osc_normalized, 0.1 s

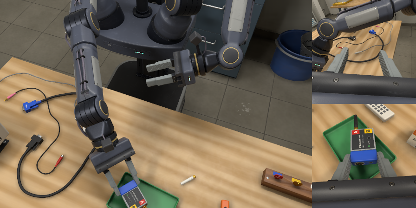R 742 236 844, 50 59 -64, 76 -65 0, 49. L 465 212 993, 37 -89 -26, -92 -31 -24, 60. Camera 960 388 1605, -54 -17 -82, -32 95 1

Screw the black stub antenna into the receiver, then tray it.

[-0.001, 0.001, -0.033, 0.000, -0.004, -0.001, 0.29, 0.000, 0.000, 0.000, 0.000, 0.000, 0.000, -0.09]
